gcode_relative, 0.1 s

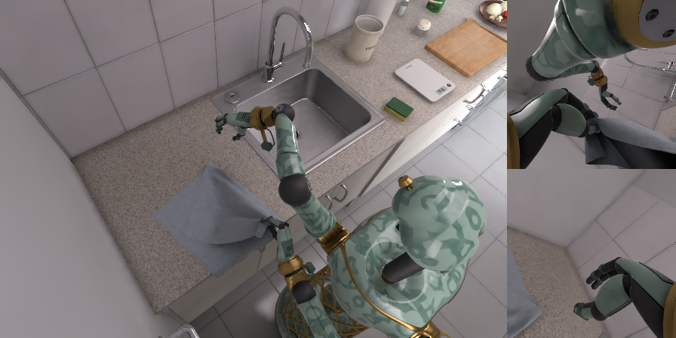R 142 -563 1119, 20 -28 -94, 54 -77 34, 36, tips 13 15 104, 18 64 105, 4 64 105. L 203 -291 1079, 5 -92 -40, 35 39 -85, 0, tips 11 -34 105, 18 -40 105, 3 -39 106. Camera 453 -81 1867, -35 -39 -85, -80 60 5

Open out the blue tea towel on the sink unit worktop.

T1 G91 G1 X-0.2 Y0.5 Z3.9
T2 G91 G1 X0.3 Y0.2 Z3.8 A0.0 B0.0 C0.0 S0.5
